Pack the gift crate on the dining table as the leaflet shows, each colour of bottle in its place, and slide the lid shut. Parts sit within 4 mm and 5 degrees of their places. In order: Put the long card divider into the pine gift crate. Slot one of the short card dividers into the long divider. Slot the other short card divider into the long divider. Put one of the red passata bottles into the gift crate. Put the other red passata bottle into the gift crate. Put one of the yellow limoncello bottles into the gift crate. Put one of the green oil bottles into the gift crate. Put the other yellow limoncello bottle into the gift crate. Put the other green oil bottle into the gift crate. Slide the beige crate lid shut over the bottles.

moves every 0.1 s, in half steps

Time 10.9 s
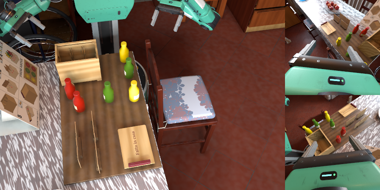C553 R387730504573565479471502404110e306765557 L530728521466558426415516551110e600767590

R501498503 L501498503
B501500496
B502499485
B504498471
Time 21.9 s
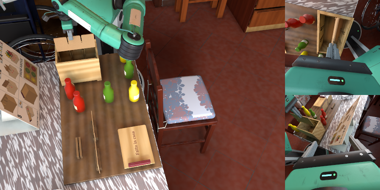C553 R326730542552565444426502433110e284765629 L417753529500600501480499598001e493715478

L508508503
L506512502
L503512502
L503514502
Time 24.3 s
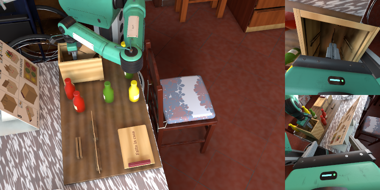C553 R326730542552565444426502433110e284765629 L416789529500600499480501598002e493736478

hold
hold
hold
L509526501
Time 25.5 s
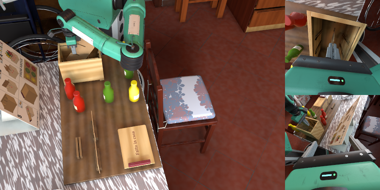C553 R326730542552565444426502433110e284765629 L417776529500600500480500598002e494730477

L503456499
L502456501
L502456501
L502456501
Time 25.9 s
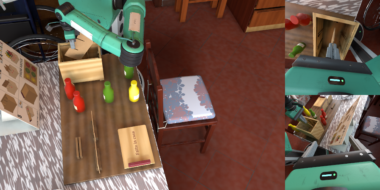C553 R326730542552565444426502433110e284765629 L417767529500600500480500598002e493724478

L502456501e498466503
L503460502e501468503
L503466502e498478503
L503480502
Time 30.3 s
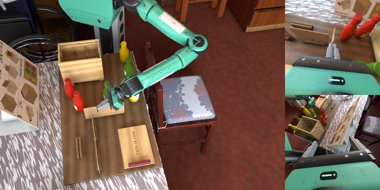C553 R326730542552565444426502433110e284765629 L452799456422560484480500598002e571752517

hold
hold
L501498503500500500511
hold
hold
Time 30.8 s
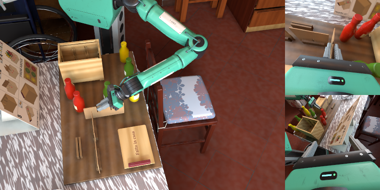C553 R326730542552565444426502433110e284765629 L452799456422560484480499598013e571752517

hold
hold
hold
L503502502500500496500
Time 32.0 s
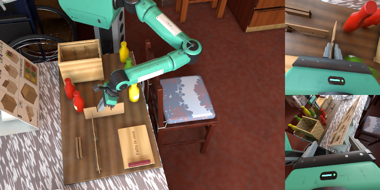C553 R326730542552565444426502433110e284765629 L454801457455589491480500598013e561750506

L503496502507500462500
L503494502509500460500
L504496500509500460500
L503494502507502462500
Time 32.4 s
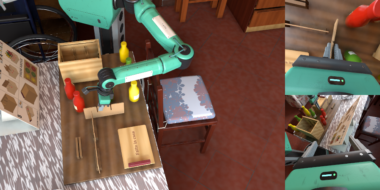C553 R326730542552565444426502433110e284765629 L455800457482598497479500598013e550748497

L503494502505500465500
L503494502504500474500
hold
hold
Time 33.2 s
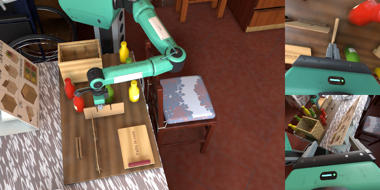C553 R326730542552565444426502433110e284765629 L455799457501600499480501598002e542747491

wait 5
L503502502
hold
hold
L502502501502500501500
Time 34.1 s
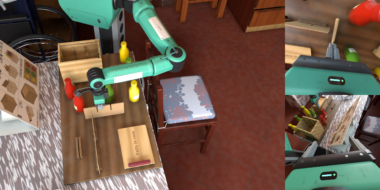C553 R326730542552565444426502433110e284765629 L455799457501600499480501598001e542747491

hold
L502496501
L501470503
L501438503
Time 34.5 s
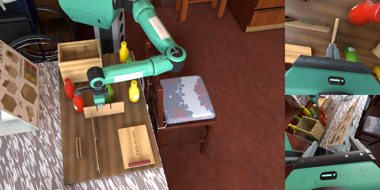C553 R326730541552565445426502433110e284765629 L455795457500600500480500598001e542746491

L498412506493500503500
L494400513488500504500e505456496
L490392520485500505500
L487390525484502506500
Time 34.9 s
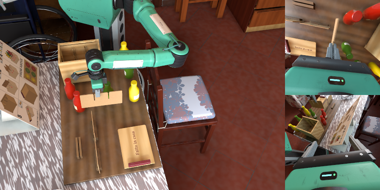C553 R326730542552565444426502433110e284765629 L454774460497600491480508598001e543738490

L481394533484502506500
L475400546486500508500
L469410563490500505500
L463424576493500503500e469446485
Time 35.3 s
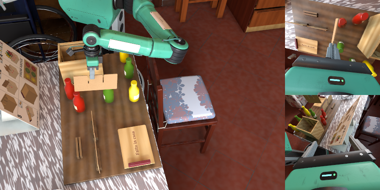C553 R326730542552565444426502433110e284765629 L448754470492598482480517597001e541730489

L458444589499502502500e465440485
L455460597504502500500e454448483
L453478603507500500500e451448483
L452490605510500499500e442454482
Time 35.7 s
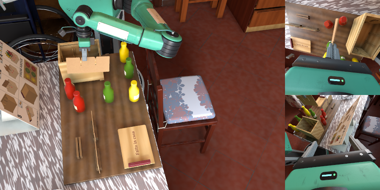C553 R326730542552565445426502433110e284765629 L438747490492598483480515597001e532718486

L452498609513500499500e432466480
L452502609514502497500
L453504608514502497500
L454506606514500497500
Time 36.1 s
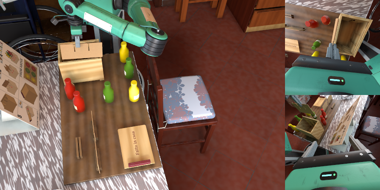C553 R326730542552565444426502433110e284765629 L427748513494600492481507598001e516712481

L459516597513500494500
L465526585512500493500
L475526562509500494500
L486520541506500494500
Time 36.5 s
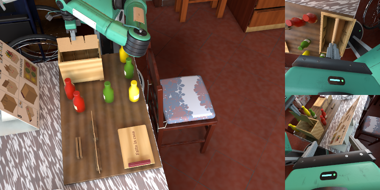C553 R326730542552565444426502433110e284765629 L420752528500600499481501598001e499711479

L496510521
hold
hold
hold
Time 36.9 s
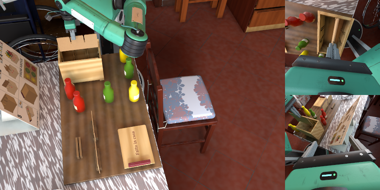C553 R326730542552565444426502433110e284765629 L420753530500600500481500598001e496711479

L504504500
L507508500502500501500
L506512502
L506512502
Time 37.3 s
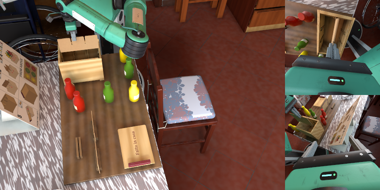C553 R326730542552565444426502433110e284765629 L420755530500600501481499598001e497713479

L503514502
L502514501
L499514502
L499512502
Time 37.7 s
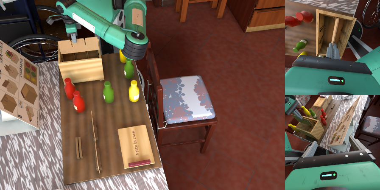C553 R326730542552565444426502433110e284765629 L420759530500600501481499598001e497715479

L500516500
L502522501
L503534502
L506550502
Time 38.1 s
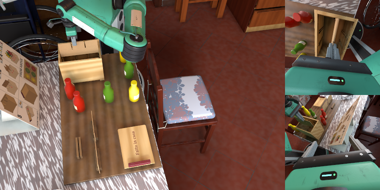C553 R326730542552565444426502433110e284765629 L420765530500600500481500598001e496718478

L506548502499500502500
L505540503
L503536502
L503536502
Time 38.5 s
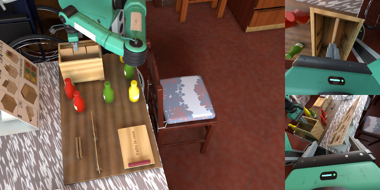C553 R326730542552565444426502433110e284765629 L420774530500600500481500598001e497723478

L503542502
L502552501e501530498
L502558501e503534499
L502558501e503532499
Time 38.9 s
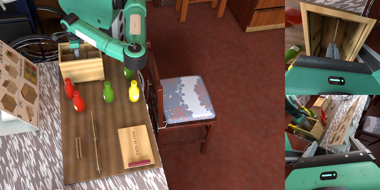C553 R326730542552565444426502433110e284765629 L420785530500600500481500598001e497730477

L502552501
L503544499
L503536502
L503528502
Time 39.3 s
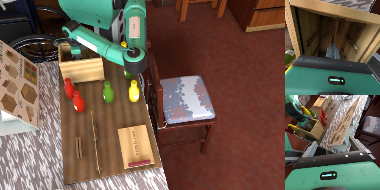C553 R326730542552565444426502433110e284765629 L420794530500600500481500598001e497736478

L502514501
hold
hold
hold
L503500502500500500514
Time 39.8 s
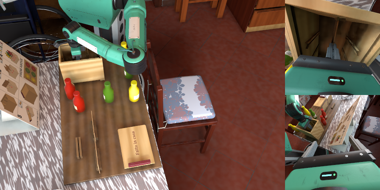C553 R326730542552565444426502433110e284765629 L420795530500600500481500598001e497737478

hold
hold
hold
L502476501
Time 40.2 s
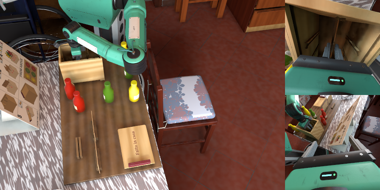C553 R326730542552565444426502433110e284765629 L420795530500600500481500598015e497737478

L503438499
L503408499
L502398501
L505414484499494502500
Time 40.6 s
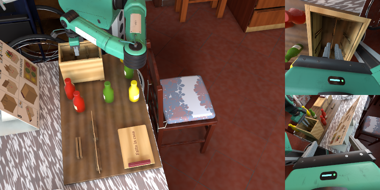C553 R326730542552565444426502433110e284765629 L420777529500600500481500598015e497727477

L513438456496484502500
L522464429493474503500
L525480412492468505500
L526488403492466505518e573490511
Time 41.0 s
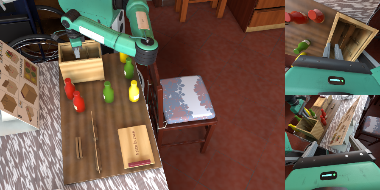C553 R326730542552565444426502433110e284765629 L424770514497600495462503592017e508722479

L527488401490466505500
L527488401490464505500
L529490402491464506500
L527492401492464509500
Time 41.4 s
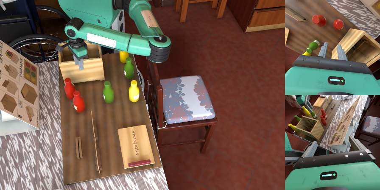C553 R326730542552565444426502433110e284765629 L430768493495599488440507579033e522721482

L527492401492464509500
L527494401492464509500
L529498402492464509500
L529500402492466509500
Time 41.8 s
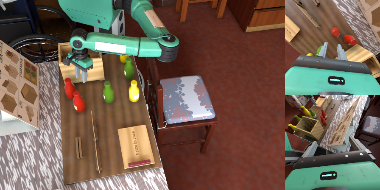C553 R326730542552565444426502433110e284765629 L435767472493598482421505561033e531723485

L527502401493466507500e519504507
L527506401495464508500e517506506
L527508401494464510500e511506505
L529512402494464510500
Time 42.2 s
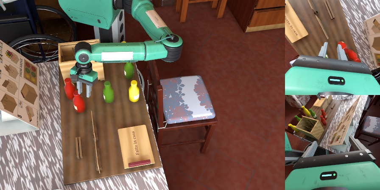C553 R326730542552565444426502433110e284765629 L441769451492597476407502538033e535724486

L527514401496464510500
L527516401496464510500
L527518401495464511500
L529520402495464511500
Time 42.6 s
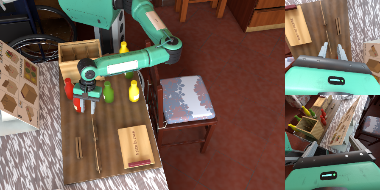C553 R326730542552565444426502433110e284765629 L447773430492596472401496512033e535727486

L527518401495466511500
L525516405496466510500
L524516413496468510500
L519512429496474510500
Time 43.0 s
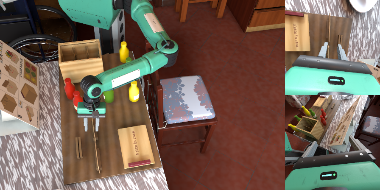C553 R326730542552565444426502433110e284765629 L452777410493595469401489489033e531730484

L514508452496482507500
L507504474498490503500
L502502489
hold
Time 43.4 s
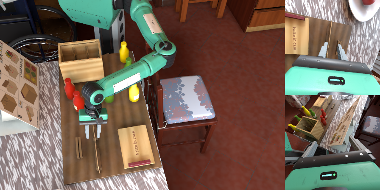C553 R326730542552565444426502433110e284765629 L454778405493594468402486482033e529731483

hold
hold
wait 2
L501496503
hold
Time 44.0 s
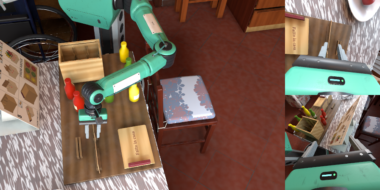C553 R326730542552565444426502433110e284765629 L453778405493594467402486483033e529731483

hold
hold
L505516496511500498500
L508532491525500494500
L508542488533500493500
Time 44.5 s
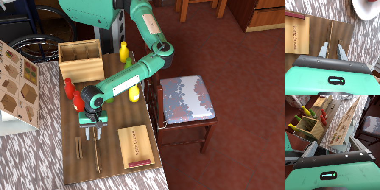C553 R326730542552565444426502433110e284765629 L454781404495597475402490482033e525732482

L506542487531498492500
L506544490528498494500
L506544494522500495500
L507542497515500495500
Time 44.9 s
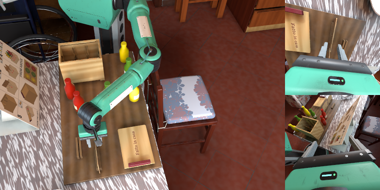C553 R326730542552565444426502433110e284765629 L455791402499600496402498480033e511735479

L503538499508500498500
L502534501
L502528501
L503514502
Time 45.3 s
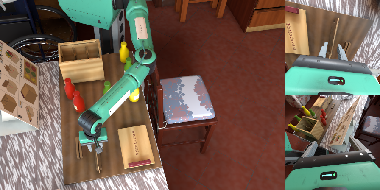C553 R326730542552565444426502433110e284765629 L455798401500600500402500480033e508739479

hold
hold
L502498501500500500466
hold
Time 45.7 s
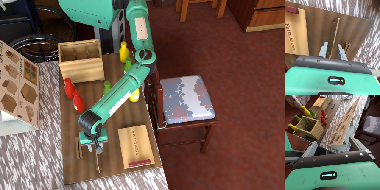C553 R326730542552565444426502433110e284765629 L455799401500600500402500480033e508739479

hold
hold
hold
hold
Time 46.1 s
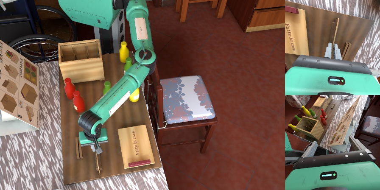C553 R326730542552565444426502433110e284765629 L455799401500600500402500480002e508739479

hold
hold
hold
hold
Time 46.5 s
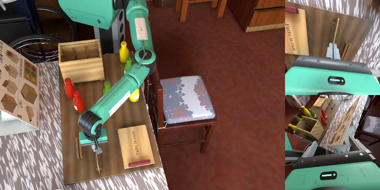C553 R326730542552565444426502433110e284765629 L455799401500600500402500480001e508739479

L502468501
L500436504
L489412517494500501500
L478410531491500504500
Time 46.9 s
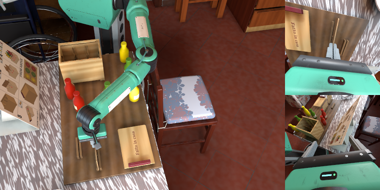C553 R326730542552565444426502433110e284765629 L454788402500600499402499480001e510734479

L469406545487500506500e537460505
L462406552486500508500e533458504
L457406556486500508500
L455410559486500508500
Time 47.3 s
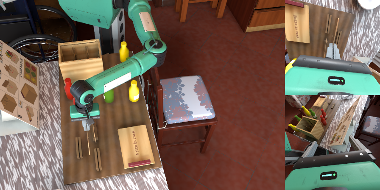C553 R326730542552565444426502433110e284765629 L446769412496599488402493480001e518725480

L456414565488502507500
L457420572490502505500
L457430582491500506500
L458444592494500506500
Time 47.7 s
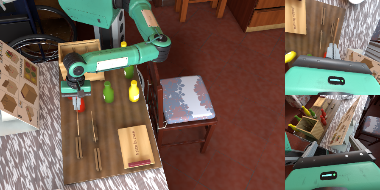C553 R326730542552565445426502433110e284765629 L437752427491597479403487481001e522719482

L458458599
L460470605501502503500
L462482611504502505500e494486501
L466492613
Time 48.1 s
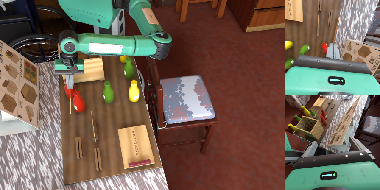C553 R326730542552565444426502433110e284765629 L428745448488597478403484482001e522716482

L469498616508500503500
L471500617509502501500
L474504616511502498500
L477506618511502498500
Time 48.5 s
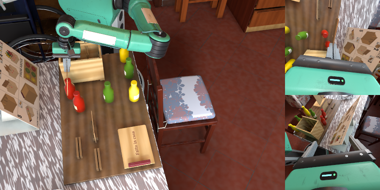C553 R326730542552565444426502433110e284765629 L422746472488598482403485482001e519715481

L479508619514500497500
L483510620514500497500
L486510619515502495500
L489512621516502494500e454490494
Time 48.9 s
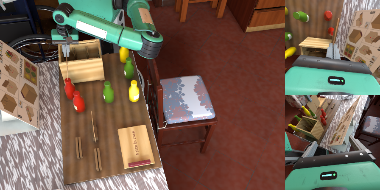C553 R326730542552565444426502433110e284765629 L417747496490599491402489482001e511714480

L491512622517500492500
L492512621517500492500
L493512612515502491500
L495512601514502492500
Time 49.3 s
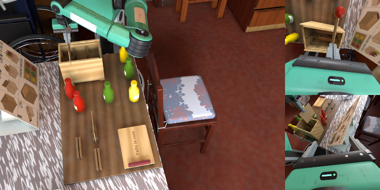C553 R326730542552565444426502433110e284765629 L415750520496600501402496481001e499711479

L496508578512500496500
L497504553508500498500
L500502526
L502500511503500499500
